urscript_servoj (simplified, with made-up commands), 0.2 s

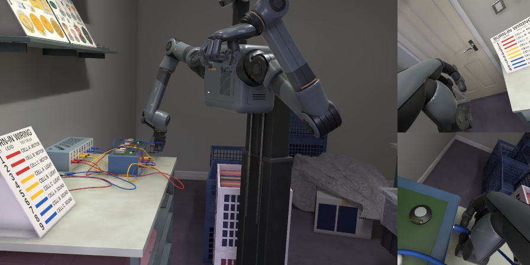R joints 33 109 -103 107 -137 39 0, 161 -609 850, 30 -5 -95, -60 -78 -15, 1, tips 18 33 107, 25 58 109, 6 44 75, -13 41 66. L joints -7 57 56 136 81 -99 13, 392 440 1297, 20 -2 -98, -97 11 -20, 10, tips 18 -28 107, 26 -65 109, 6 -44 75, -13 -40 67. Torso joints 769. Base. Camera 923 1380 1307, -45 -88 -16, -89 45 4
right: servoj([0.5707, 1.9103, -1.8026, 1.8642, -2.3852, 0.6774, -0.0010])
right: rq_move(251)
right: set_thumb([0.018, 0.033, 0.107])
right: set_index([0.025, 0.058, 0.109])
right: set_middle([0.006, 0.044, 0.075])
right: set_ring([-0.013, 0.041, 0.066])
left: servoj([-0.1256, 0.9868, 0.9820, 2.3794, 1.4107, -1.7253, 0.2205])
left: rq_move(228)
left: set_thumb([0.018, -0.028, 0.107])
left: set_index([0.026, -0.065, 0.109])
left: set_middle([0.006, -0.044, 0.075])
left: set_ring([-0.013, -0.040, 0.067])
set_torso([0.769])
set_base([0.000, 0.000, 0.0000])

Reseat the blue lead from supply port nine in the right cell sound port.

right: rq_move(252)
right: set_thumb([0.018, 0.035, 0.107])
right: set_index([0.025, 0.060, 0.109])
right: set_ring([-0.013, 0.041, 0.067])
left: set_thumb([0.017, -0.028, 0.107])
left: set_index([0.025, -0.065, 0.108])
left: set_middle([0.006, -0.044, 0.074])
left: set_ring([-0.013, -0.040, 0.066])
set_base([0.000, 0.000, 0.0003])
